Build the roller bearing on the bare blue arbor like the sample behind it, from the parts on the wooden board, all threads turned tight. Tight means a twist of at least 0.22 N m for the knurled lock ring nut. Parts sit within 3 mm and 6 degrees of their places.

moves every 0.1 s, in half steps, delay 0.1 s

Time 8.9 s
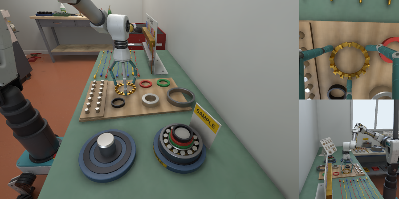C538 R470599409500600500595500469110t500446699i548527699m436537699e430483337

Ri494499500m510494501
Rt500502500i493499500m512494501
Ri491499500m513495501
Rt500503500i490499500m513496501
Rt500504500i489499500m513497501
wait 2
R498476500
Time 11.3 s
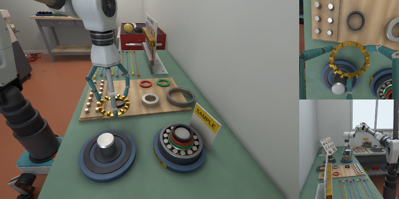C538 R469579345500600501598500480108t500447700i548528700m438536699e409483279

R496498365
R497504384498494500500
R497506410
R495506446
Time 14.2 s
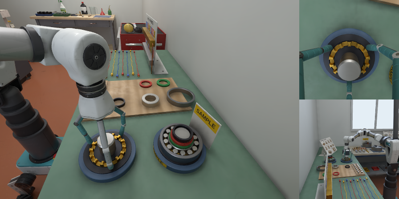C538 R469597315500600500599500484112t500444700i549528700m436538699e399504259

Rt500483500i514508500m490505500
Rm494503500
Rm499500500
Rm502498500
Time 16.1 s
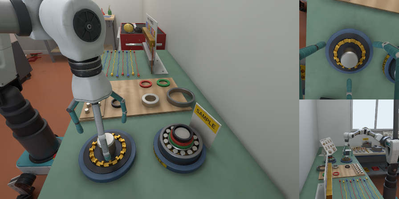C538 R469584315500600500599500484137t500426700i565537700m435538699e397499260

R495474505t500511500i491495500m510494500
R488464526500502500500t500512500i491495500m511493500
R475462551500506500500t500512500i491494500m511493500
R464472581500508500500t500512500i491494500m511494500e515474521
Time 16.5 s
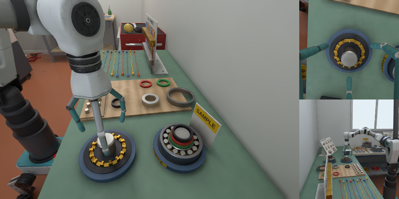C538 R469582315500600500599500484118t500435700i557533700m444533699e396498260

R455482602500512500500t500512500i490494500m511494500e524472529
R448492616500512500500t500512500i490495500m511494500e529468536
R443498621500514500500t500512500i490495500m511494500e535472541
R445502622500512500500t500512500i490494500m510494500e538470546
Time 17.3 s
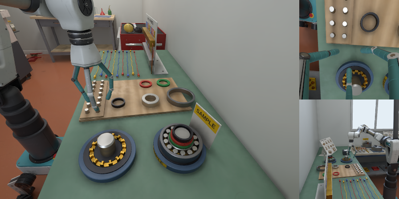C538 R454580349500600499596499472060t500466700i534520700m469518699e407488273

R479556540t500511500i489494500m510494500
R488542519502506500500t500505500i490494500m504498500
Rt500503500i495497500m504498500
Rt500502500i498499499m501499500
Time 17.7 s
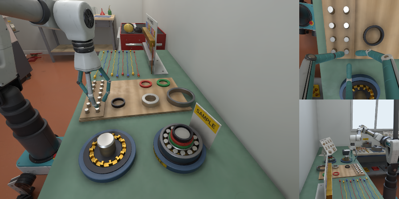C538 R450588358500600500594500467032t500480700i521512700m481511699e413490278

Rt500507498i494497497m508496498
Rt500501500i498499500m501499500
Rt500499500
Rt500491501i496497501m504497501
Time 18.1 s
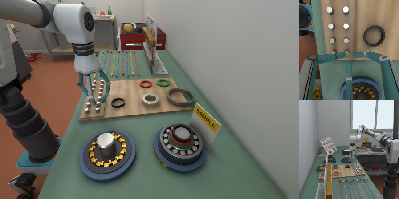C538 R450589358500600500594500466021t500484699i515509698m486509698e413491278

Rt500492500i494496500m505497501
Rt500493500i494496500m506497500
hold
Rm502499500
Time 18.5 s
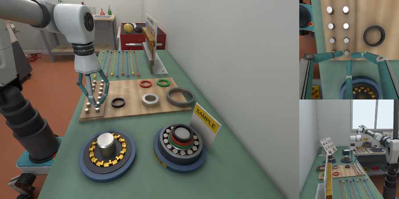C538 R450589358500600501594500466021t500475699i511506699m489506700e413491278

hold
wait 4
R498514499e500502500
R497528497e504512499
R497542497e508520500
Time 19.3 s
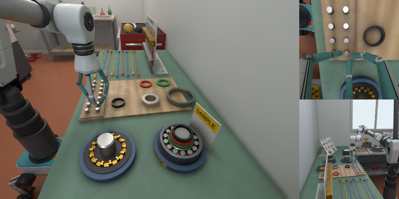C538 R450590358500600501594500466019t500473699i510505699m491505700e413491278

R498542499e510524500
R498530500
hold
hold
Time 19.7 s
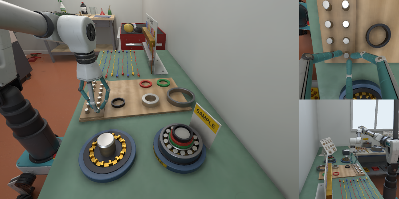C538 R450597357500600500594500466019t500473699i510505699m491505700e414493278

hold
hold
Rt500507500i496498500m504498500
hold
hold
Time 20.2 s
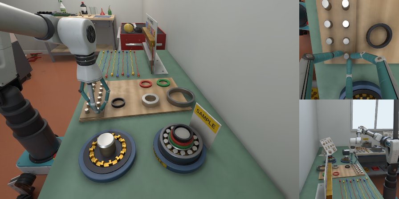C538 R450597357500600500594500466015t500477699i508504700m492505700e414494278

hold
Rt500503500i497498500m501499500
Rt500504500i496497499m501498499
R499498502t500505500i495496499m502498499
Rt500505499i495495498m503497499
Rt500506498i495495497m503497499
Rt500505497i496495497m504497498
hold
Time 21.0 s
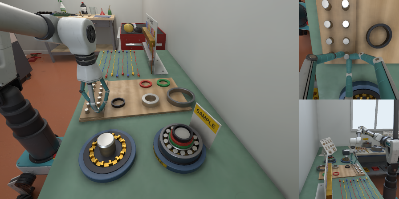C538 R450597357500600501594500466010t500480700i505504700m494503700e414494278

hold
hold
hold
R499478502
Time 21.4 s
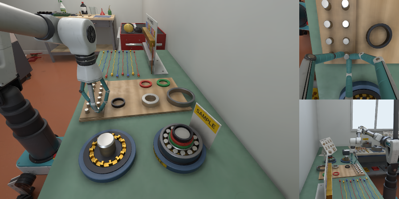C538 R450597357500600500594500466010t500480699i506503700m494503699e414494278

R498456500
R503432487500504500500
R507424468498506500500
R517434436498510500500
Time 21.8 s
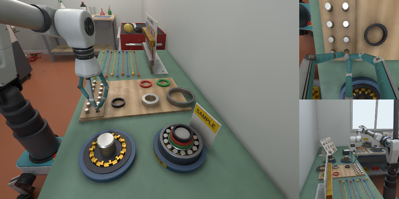C538 R451591356500600501594500465010t500480699i506503700m494503699e413492277

R525454409498512500500e445502443
R531474390500516500500e439516435
R533488381500516500500e441526436
R533496381500516500500e444532439
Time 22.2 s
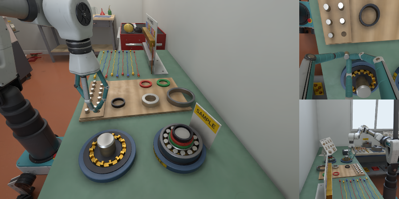C538 R455583341500600500591500459010t500480699i506503700m494503699e404491269

R533500383498514500500e450532448
R528510394498514500500
R524520412498512499500
R515530445
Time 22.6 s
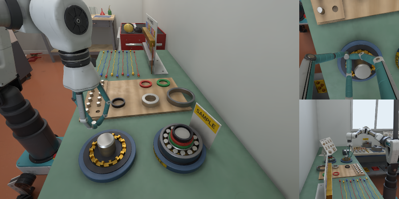C538 R460584323499600501587501451010t500480699i506503700m494503699e396496260

R506534474
R501524494
R498514500
hold
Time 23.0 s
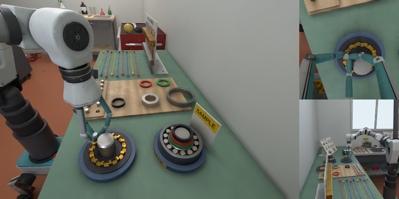C538 R462590317500600500586500449010t500480699i506503700m494503699e394500257

hold
hold
R497498505
R495500505
R495506505
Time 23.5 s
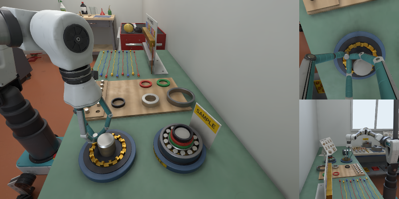C538 R462590317500600500586500449010t500480699i506503700m494503699e394500257

R497510503
R496516501e501522494
R498518500e502528493
R499514502
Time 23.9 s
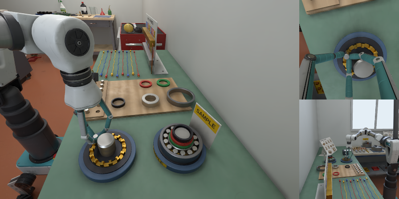C538 R462592317500600500586500449010t500480699i506503700m494503699e394501257

R499506502
hold
hold
hold
Rt500492500i504502500m494503500
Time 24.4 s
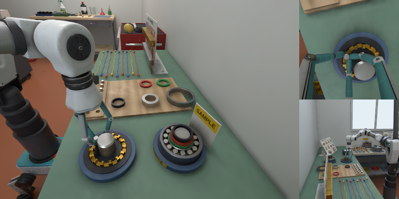C538 R462594317500600500586500449010t500480699i506503700m494503699e395504257

Rt500493500i505503500m495503499
Rt500493500i506504500
Rt500498500i502502500m498501500
Rt500501500i499500500m500500501
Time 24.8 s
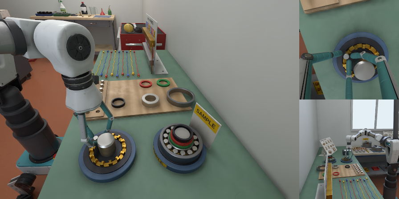C538 R462594317500600500586500449021t500473699i510506699m490506698e395504257

Ri498499500m501500501
hold
Rt500500501
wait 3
R499466502
R496436507
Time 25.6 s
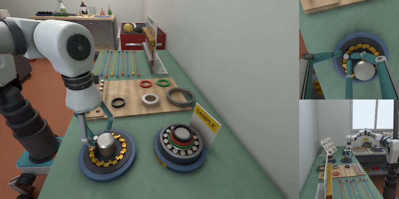C538 R462594317500600500586500449020t500473700i509506699m490506699e395504257

R481426531500496500500
R462440563500492500500
R446464591500488500500e517474521
R438482608500486500500e525468529
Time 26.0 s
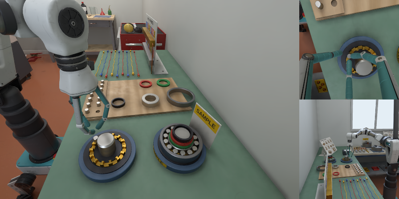C538 R459584323500600500587500451020t500473700i509506699m490506699e394501257

R433492613500484502500
R431500615500484502500
R433512613500484502500
R435528606500486500500
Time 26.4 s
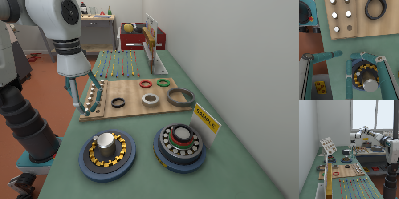C538 R448583341500600500591500459020t500473700i509506699m490506699e400495263

R448550585500486500500e547502540
R463566560502488500500e541518531
R479568532e527524516
R489558515e518530506
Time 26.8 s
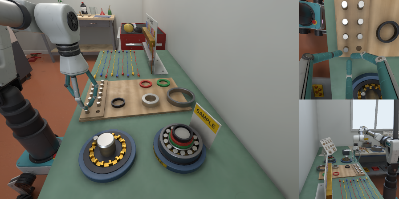C538 R440591354500600499594500466020t500473700i509506699m490506699e408494271

R495534505
hold
R498504500
R498500500500500500500
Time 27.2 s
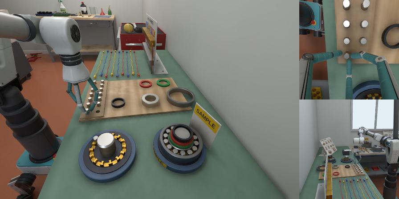C538 R440597355500600500594500467020t500473700i509506699m490506699e411497272

hold
hold
Rt500507500i496497500m504497500
hold
Ri497498500
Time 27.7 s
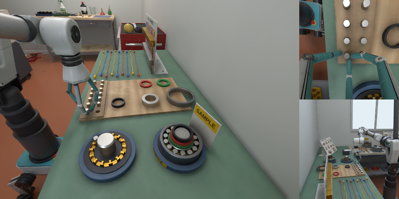C538 R440597355500600500594500467018t500474700i509505699m491505699e411497272

Rt500503499
Rt500504499i498498500
Rt500505498i497497499m501500500
Rt500505499i497495499
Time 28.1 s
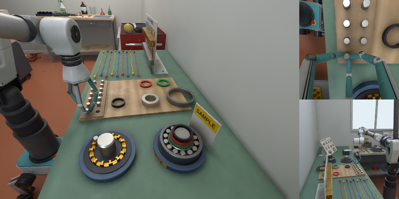C538 R440597355500600500594500467011t500479700i506505700m494503700e411497272

Ri496494498m502499500
Ri496493497m503499499
Ri496492497m504498499
hold
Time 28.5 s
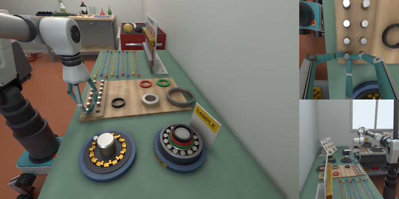C538 R440597355500600500594500467010t500480700i506504700m494504700e411497272

hold
R499478502
R500456500
R507432486500496500500
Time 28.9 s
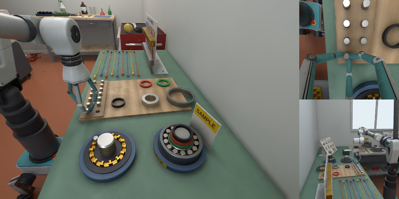C538 R440597355500600500594500467009t500479700i506503700m495503700e411497272

R516422463500492500500
R533432430500488500500
R544454403500486500500e436512441
R554476384498484500500e438524441
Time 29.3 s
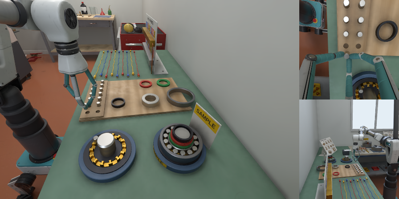C538 R442586350500600500595500470009t500479700i506503700m495503700e405494268

R559490377498484500500e441534442
R558496375498484500500e447536449
R557500377498486500500
R551510387498486500500
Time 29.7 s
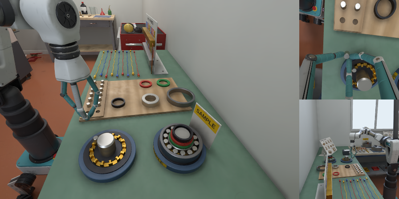C538 R452583331500600501598500479009t500479700i506503700m495503700e395499259

R543522405498488499500
R529532440
R513534470
R502524493
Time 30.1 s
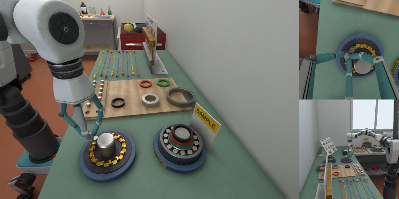C538 R459586314499600500599501486009t500479700i506503700m495503700e390504254

hold
hold
hold
hold
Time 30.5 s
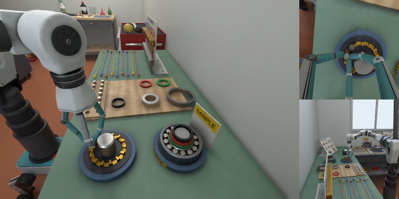C538 R460590313500600500599500486009t500479700i506503700m495503700e390506254

R498506500
R498514500
R498520500
R498520500
R499514502
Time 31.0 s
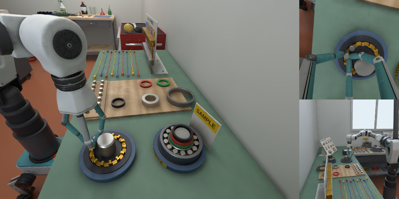C538 R460592312500600500599500486009t500479700i506503700m495503700e391506254

hold
hold
hold
Rt500493500i503502500m495503500
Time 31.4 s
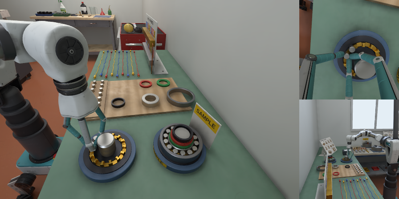C538 R460594312500600500599500486009t500479700i506503700m495503700e391507254

Ri505503500m495503499
Rt500494499i506503500m495503499
Rt500496499i503502500m498501500
Rt500499500i499500500m500500501
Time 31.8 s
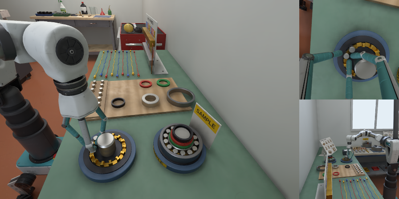C538 R460594312500600500599500486020t500473700i510506700m491506699e391507254

Rt500501501
hold
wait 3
R498466500e494488499
R496436507500498500500e492476502
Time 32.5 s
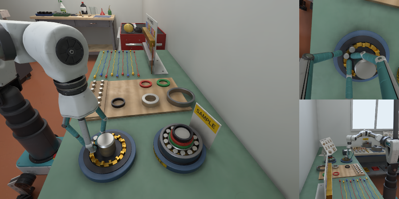C538 R460594312500600500599500486020t500473700i509506700m490506700e391507254

R491426537500496500500e502466510
R481440575500492500500e525464525
R476464607500490500500e544466539
R473482626500488500500e555464548
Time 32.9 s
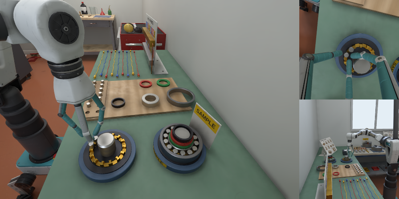C538 R459585317500600500599500488020t500473700i509506700m490506700e392502255

R470492633500486500500
R469496635500484500500
R469498637500484502500
R469500635502486501500e565472575
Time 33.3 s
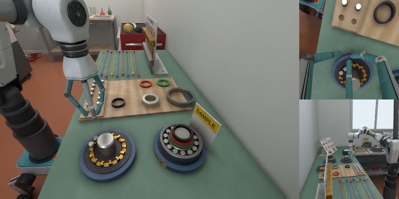C538 R455583337500600499600500495020t500473700i509506700m490506700e401496264

R468512633502486501500
R470526624502486500500
R475548601502486500500
R482566572502488500500
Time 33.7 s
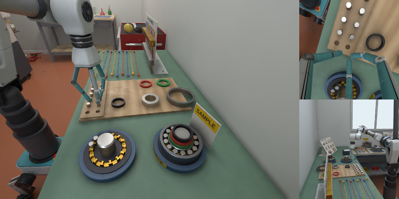C538 R450584359500600500600500504020t500473700i509506700m490506700e413492278

R489568540
R494558518e520526514
R497534505e506514501
Re501508498
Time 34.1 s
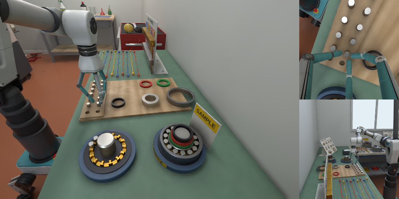C538 R448595368500600500600500509020t500473700i509506700m490506700e420496285

R498504500
hold
hold
hold
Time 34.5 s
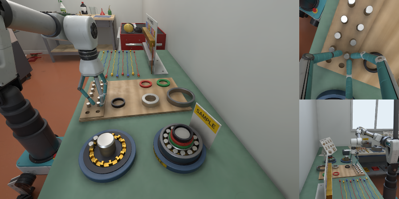C538 R448597368500600500600500509020t500473700i509506700m490506700e420496285

Rt500507500i496498500m504498500
hold
hold
hold
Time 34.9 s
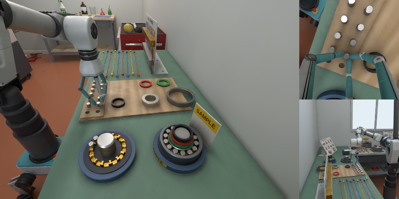C538 R448597368500600501600500509012t500479700i507505700m494504700e420496285

Rt500503498i498497499
Rt500504498i497496499m501499499
Rt500505498i496495499m502498499
Ri496494498m503497498
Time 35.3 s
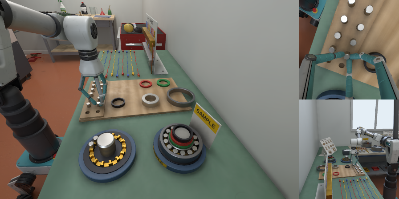C538 R448597368500600501600500509011t500480699i506504700m494504700e420496285

Rt500505499i496493497
Ri496493497m504496498
hold
hold
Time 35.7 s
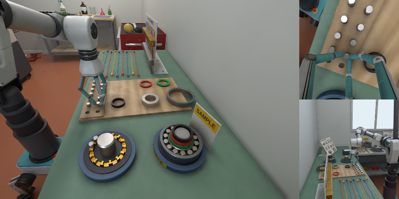C538 R448597368500600501600500509010t500479699i506503700m494503699e420496285

R499478502
R498456499
R502430481500496500500
R506420457498494500500
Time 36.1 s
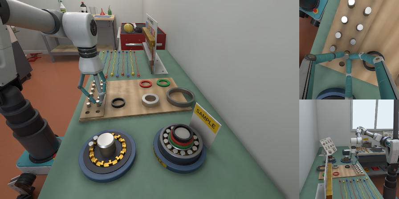C538 R448594367500600501600500509010t500479699i506503700m494503699e420495284

R516434420498490500500e443486436
R523456392498488500500e433504419
R526480368500486500500e424524407
R528490361500484500500e425534411
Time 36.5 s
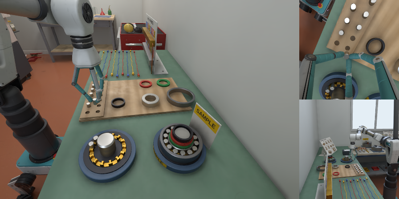C538 R451584354500600500599500515010t500479699i506503700m494503699e412493276

R528494360500484500500
R528496360498484500500
R526498360498486499500
R526502362498486499500
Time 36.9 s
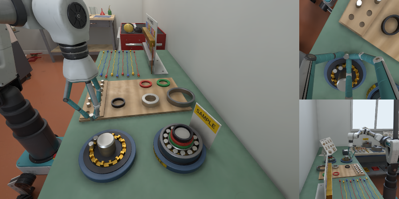C538 R456583331500600501597500523010t500479699i506503700m494503699e400498262

R523510375498488499500e444538454
R520520394498490500500e457530467
R513530433
R507534468498496500500
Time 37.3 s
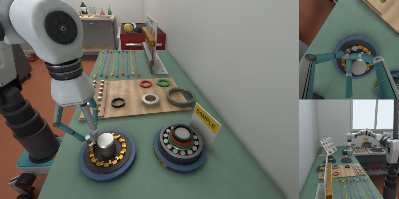C538 R460586311500600501595500530010t500479699i506503700m494503699e390505253

R500526492
hold
hold
R497498503500500498500
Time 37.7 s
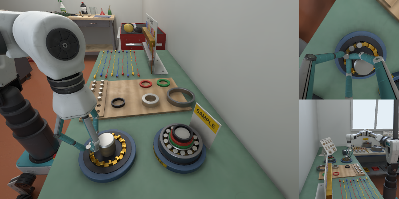C538 R461590308499600500595501531010t500479699i506503700m494503699e389507252

R499498502
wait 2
R499498502
R500500502
R500506502
